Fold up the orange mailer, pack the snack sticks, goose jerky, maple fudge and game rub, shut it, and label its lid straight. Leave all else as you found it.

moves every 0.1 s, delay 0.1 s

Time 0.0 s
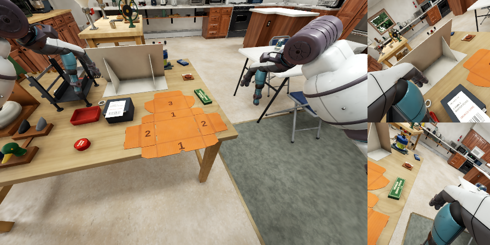C547 R576577370500600500498500600119t521486652i530630654m506630655e647583274 L403564366500600499502499400119t522514652i530370654m506370654e351574263 E499547

hold
R500498500 L500498500
R500494500e498498501 L500494500e501496501
R500489500e496494501 L500488500e502492501
R500483500e496488500 L500483500e503487500
R500479500e496483499 L500479499e502482500
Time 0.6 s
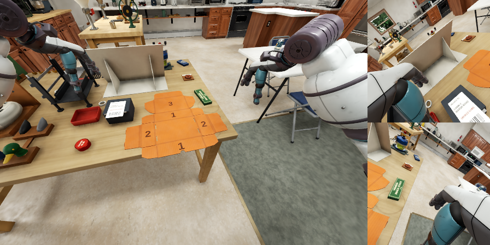C547 R576576370500600500498500600119t521486652i530630654m506630655e646583275 L403563367500600499502499400119t522514652i530370654m506370654e351573264 E499547

R500474500e496480500 L500475499e502478500
R500471500501500500500e496478502 L500471500501500500500e503476502
R500470500e496478502 L500470500e503477503
R500474500e497478501 L500473500e503478502
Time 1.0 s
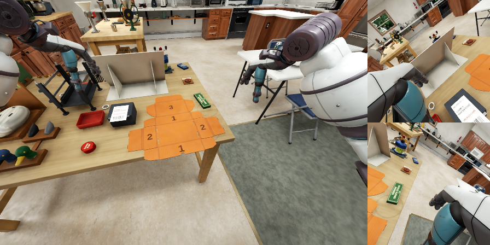C547 R576574372500600501498499600119t521486652i530630654m506630655e645584278 L403561369500600500502500400119t522514652i530370654m506370654e352573267 E499547

R500476500e497478500 L500476500e502478501
R500477500e498478500 L500477500e502478500
R500477500e498479499 L500477500e502478500
R500477500e498478499 L500476500e502477499
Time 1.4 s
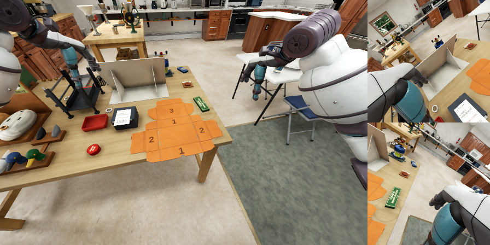C547 R576573375500600501498499600119t521486652i530630654m506630655e644584280 L403560371500600500502500400119t522514652i530370654m506370654e353574270 E499547

R500477500e498478498 L500477500e501477498
R500475500e498477498 L500476500e502476498
R500475500e498476498 L500476500e502476498
R500476500e498476497 L500475500e502476497
